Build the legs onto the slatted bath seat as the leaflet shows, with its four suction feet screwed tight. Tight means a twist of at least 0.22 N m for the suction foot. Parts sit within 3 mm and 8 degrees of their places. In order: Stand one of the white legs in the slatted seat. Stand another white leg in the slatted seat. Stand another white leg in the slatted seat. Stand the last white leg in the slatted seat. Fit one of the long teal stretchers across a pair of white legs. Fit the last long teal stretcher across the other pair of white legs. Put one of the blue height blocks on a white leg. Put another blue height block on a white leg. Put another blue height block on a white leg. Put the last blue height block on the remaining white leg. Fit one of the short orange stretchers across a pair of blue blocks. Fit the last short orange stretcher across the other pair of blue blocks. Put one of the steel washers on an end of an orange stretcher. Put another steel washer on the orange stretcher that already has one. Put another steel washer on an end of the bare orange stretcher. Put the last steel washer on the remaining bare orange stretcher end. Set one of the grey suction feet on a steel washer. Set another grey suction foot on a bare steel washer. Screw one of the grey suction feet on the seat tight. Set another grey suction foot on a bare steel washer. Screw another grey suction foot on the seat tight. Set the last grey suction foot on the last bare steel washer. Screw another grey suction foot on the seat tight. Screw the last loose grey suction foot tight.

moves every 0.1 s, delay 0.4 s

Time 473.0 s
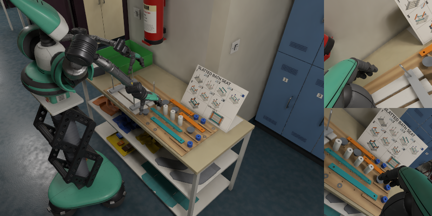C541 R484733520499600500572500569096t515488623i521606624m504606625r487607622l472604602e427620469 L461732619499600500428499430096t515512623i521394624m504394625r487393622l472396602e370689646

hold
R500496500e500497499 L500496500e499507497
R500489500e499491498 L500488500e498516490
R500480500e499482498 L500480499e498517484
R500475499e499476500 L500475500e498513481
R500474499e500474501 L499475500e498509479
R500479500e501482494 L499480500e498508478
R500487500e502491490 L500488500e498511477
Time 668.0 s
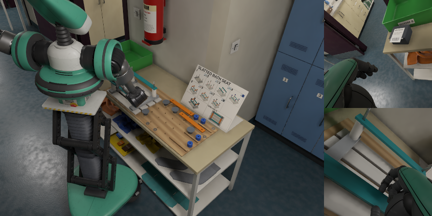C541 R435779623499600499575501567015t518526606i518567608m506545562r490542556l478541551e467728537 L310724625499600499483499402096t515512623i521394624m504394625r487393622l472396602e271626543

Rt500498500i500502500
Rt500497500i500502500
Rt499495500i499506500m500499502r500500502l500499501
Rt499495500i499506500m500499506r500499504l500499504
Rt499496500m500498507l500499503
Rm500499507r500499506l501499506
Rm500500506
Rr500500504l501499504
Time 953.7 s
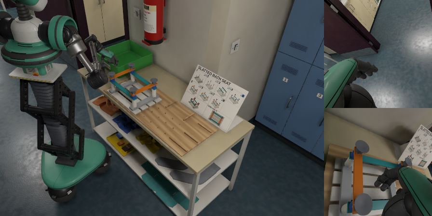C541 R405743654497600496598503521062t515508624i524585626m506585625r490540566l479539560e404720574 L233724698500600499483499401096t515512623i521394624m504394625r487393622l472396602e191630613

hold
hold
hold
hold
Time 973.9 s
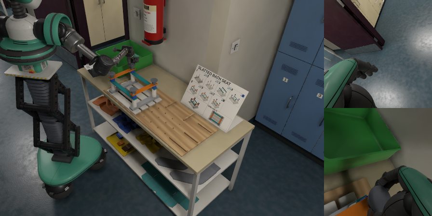C541 R446763678499600501539500592028t515526623i523570625m507568624r490542556l478542551e416703574 L225724700499600499486499401096t515512623i521394624m504394625r487393622l472396602e186630614

R502499500499559500500
R502499500499557501500t499513497i499494499m499496499r500501500
R500499499498538501500t500505499i500498499m500498499
R500499499498516500500t500499500i500501500m500501500r500499500
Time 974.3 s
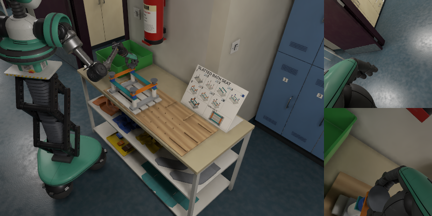C541 R446762678500600502589499546028t516525624i523570625m507568624r490542556l478542551e406716580 L225724700499600499486499401096t515512623i521394624m504394625r487393622l472396602e186630614

R500499498i500501500r500499500
Rt500499500i500502500m500502500
R499499499500500501500t500499500i500502500m500503500
Rt499497500i500505500m500506500r500500501l500500501
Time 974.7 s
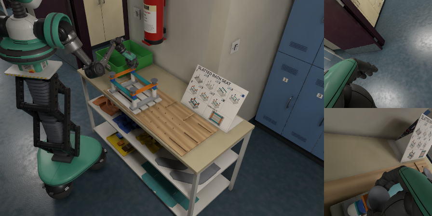C541 R447762678501600501598500482031t516523624i524570625m507568624r490543556l478542551e397725600 L225724700499600499486499401096t515512623i521394624m504394625r487393622l472396602e186630614

R499500500t498495500i500506501m500507501r500500503l501498503
Rt498494500r500499503l501497504
Rt499497500i500502500m500503501r500499507l500499504
R500500500500497500500l500500503
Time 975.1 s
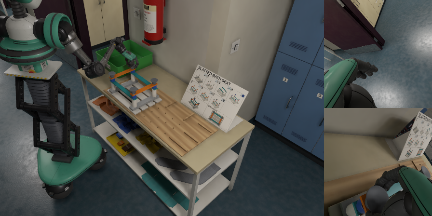C541 R447762677500600501598500482037t517520624i524573625m507572624r490542556l478542551e397725600 L225724700499600499486499401096t515512623i521394624m504394625r487393622l472396602e186630614

R500500500500479500500l500500503
R500500500500458500500r500500502e519487458
R500500499500445500500m500501500r500500502l500500502
R500500499500442501500
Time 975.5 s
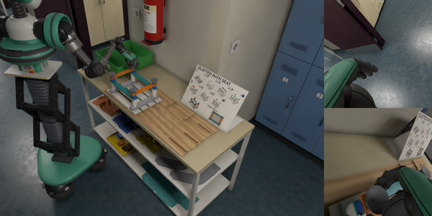C541 R447762678500600501599500483047t515516624i524578625m507577625r490540563l478540556e397725600 L225724700499600499486499401096t515512623i521394624m504394625r487393622l472396602e186630614

R500499500501441501500l501500501
R499499501501441501500
R499499501501445501500
R499499500501450501500l500499501
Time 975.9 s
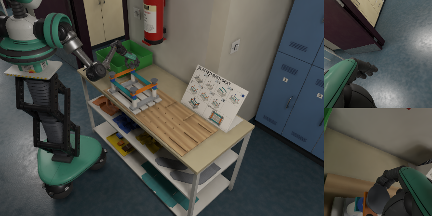C541 R447763678500600500592500539047t515516624i524578625m507578625r490540566l478540558e403720587 L225724700499600499486499401096t515512623i521394624m504394625r487393622l472396602e186630614

R500499500501453501500
R501500500501454501500
R501499500501453501500
R501498501501449501500
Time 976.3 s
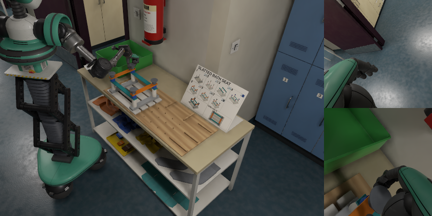C541 R446763678500600499529501596047t515516624i524578625m507578625r490541566l479539559e418701574 L225724700499600499486499401096t515512623i521394624m504394625r487393622l472396602e186630614

R500498501502445501500
R501498501501443501500
R500498501501443501500
R500498501500443501500
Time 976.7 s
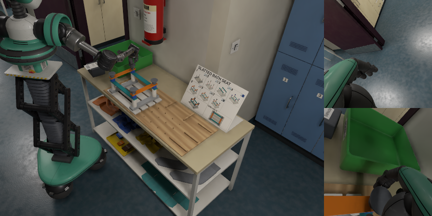C541 R446763677500600499472501596047t515516624i524578625m507578625r490541566l478539560e424695579 L225724700499600499486499401096t515512623i521394624m504394625r487393622l472396602e186630614

R500499500500444501500
R500497500499460500500
R499497500499482500500
hold
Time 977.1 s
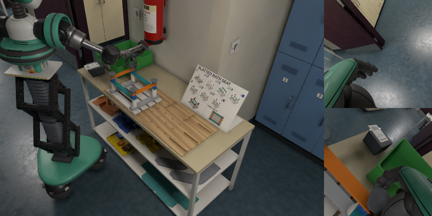C541 R447763678500600501412500548047t515516624i524578625m507578625r490541566l478539560e426697599 L225724700499600499486499401096t515512623i521394624m504394625r487393622l472396602e186630614

hold
hold
hold
R501500501
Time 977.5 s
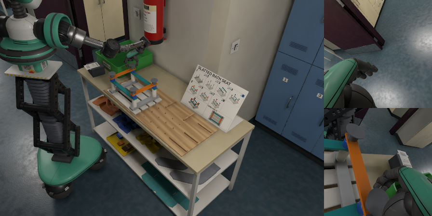C541 R447762678500600501400500504047t515516624i524578625m507578625r490541566l478539560e424696616 L225724700499600499486499401096t515512623i521394624m504394625r487393622l472396602e186630614

R502500501t500502500i500498500m500497500
Rt500508500i500492500m500492500
R501499500t500512500i500489500m500488500
Rt500511500i500490500m500490500
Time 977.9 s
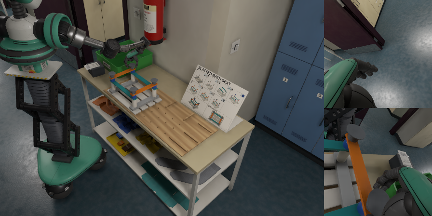C541 R447762677500600500400500504047t515516624i524578625m507578625r490541566l478539560e424696617 L225724700499600499486499401096t515512623i521394624m504394625r487393622l472396602e186630614

Rt500502500i500502500m500501500r500500499l500500499
Rt501508498i499500499m499501499r500500497l501501498
Rt502516495i499496498m499497497l501500497
Rt502517495r500500497l501501497
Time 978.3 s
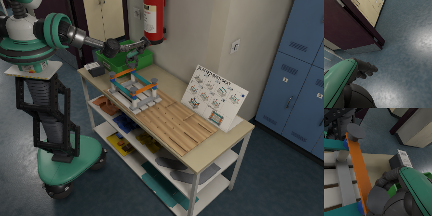C541 R448762678500600500400500504032t515521624i524569625m507569625r490541566l478539560e423696617 L225724700499600499486499401096t515512623i521394624m504394625r487393622l472396602e186630614

R499499500500503500500t502519496i499491499m500493498r500500497
R498499500500522499500r500500497l501500498
R498499501500544499500t501516497i499492499r500500497l500500498
R499499500500555499500t501517496l500500498
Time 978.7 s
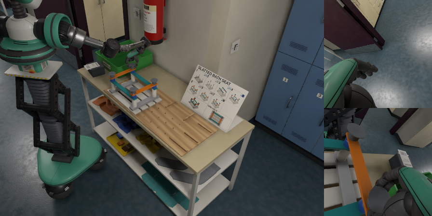C541 R448763678500600500400500505028t515525623i523569624m506568624r490540563l479539557e423696618 L225724700499600499486499401096t515512623i521394624m504394625r487393622l472396602e186630614

R499499500501556500500r500501497l500500498
R500499501501557500500l500501498
R500500502500558500500
R500500501500555499500r500501498l500501498
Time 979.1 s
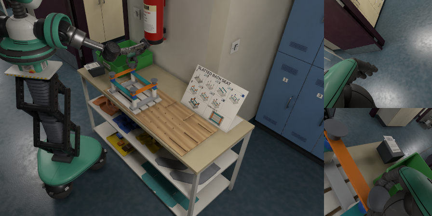C541 R448763677500600499409501542028t515525624i524569625m506567624r490540560l479540555e425697608 L225724700499600499486499401096t515512623i521394624m504394625r487393622l472396602e186630614

R500500501500549499500e493498469
R499500501500546500500e481521478
R500500501500547500500r499501499l500501499e474534486
R501500501500548500500
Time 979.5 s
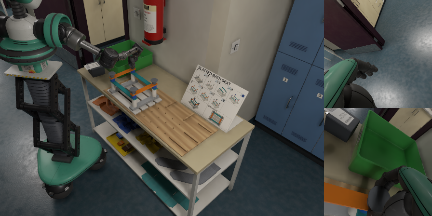C541 R447763677500600499476501597028t516525624i524569625m506567624r490541557l478541552e425693581 L225724700499600499486499401096t515512623i521394624m504394625r487393622l472396602e186630614

R501500501500551499500
R502500501499556500500
R502500500499559500500
R502500500499559500500
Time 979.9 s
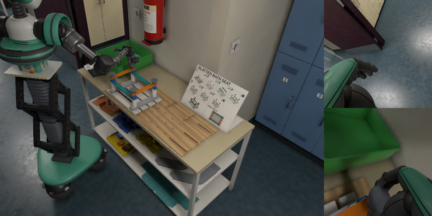C541 R447763678499600500532500595028t515525624i524569625m506567624r490542556l478542551e419700574 L225724700499600499486499401096t515512623i521394624m504394625r487393622l472396602e186630614

R502499500499558499500
R502499499498556500500t499514497i499493499m500495499
R502499499498538500500t500505499i500498500m500498500
R502499499499517500500t500500499i500501500m500501500
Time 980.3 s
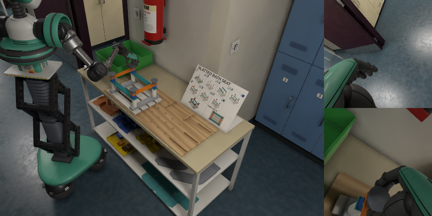C541 R447763678499600502589500545028t516525624i524569625m506567624r490543556l478542551e407716580 L225724700499600499486499401096t515512623i521394624m504394625r487393622l472396602e186630614

Rt501500500i500501500m500501500
Rt501500500i500502500m500503500
Rt501500500i500503500m500503500
Rt499498500i500505500m500507500r500500501l500500501
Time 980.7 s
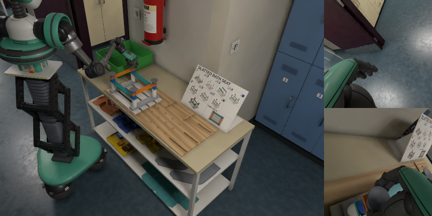C541 R448763678501600501598500482031t516522624i524569625m506567624r490543556l478542551e397725600 L225724700499600499486499401096t515512623i521394624m504394625r487393622l472396602e186630614

Rt498496500i500506500m500507500r500500503l500498504
Rt498495500m500506501r500499504l500499503
Rt498496500r500498507l501499504
R499500499500497500500t499499500m500502501r500499504
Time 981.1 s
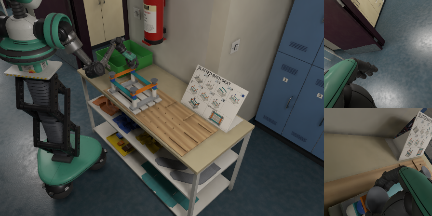C541 R448762678501600501598500481037t517519624i524573625m506571624r490543556l478542551e398725600 L225724700499600499486499401096t515512623i521394624m504394625r487393622l472396602e186630614

R500500499500479500500i500501500m500501500r500501504l501498504e510494478
R500500500500458501500t500501500r500500502
R500500500500445501500r500500502l501499503
R500500499500441500500e527471452
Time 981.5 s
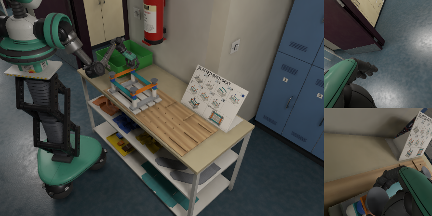C541 R448762678501600501599500483047t515515624i524577625m506577625r490541562l478540555e398724600 L225724700499600499486499401096t515512623i521394624m504394625r487393622l472396602e186630614

R500500499501441500500r500499501
R499499500501442501500r500499501l500500501
R499499501501446501500
R500499501501450501500
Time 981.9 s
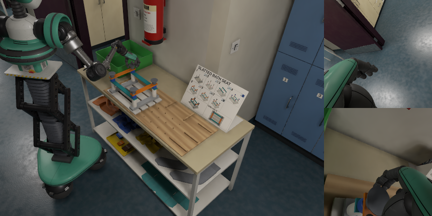C541 R448763678500600500587500548047t515516624i524578625m506578625r490541565l479539559e406717582 L225724700499600499486499401096t515512623i521394624m504394625r487393622l472396602e186630614

R500500500501453501500
R501499500501454501500
R501499500501455501500
R501498501501451501500
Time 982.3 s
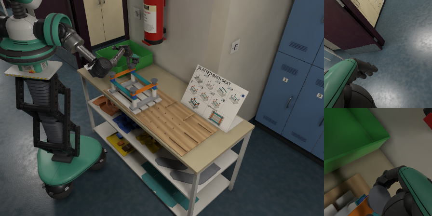C541 R447763678500600499529501596047t515516624i524578625m506578625r490540566l479539560e419700575 L225724700499600499486499401096t515512623i521394624m504394625r487393622l472396602e186630614

R501498501501446501500
R501498501501443501500
R501498501501443501500
R500499500500443501500
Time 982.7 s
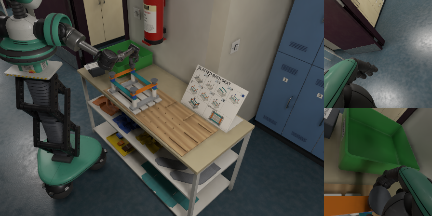C541 R447763677500600499474501597047t515516624i524578625m506578625r490540566l479539560e424694580 L225724700499600499486499401096t515512623i521394624m504394625r487393622l472396602e186630614

R499499500500443500500
R499498500500458500500
R499497501499480500500
R500499499
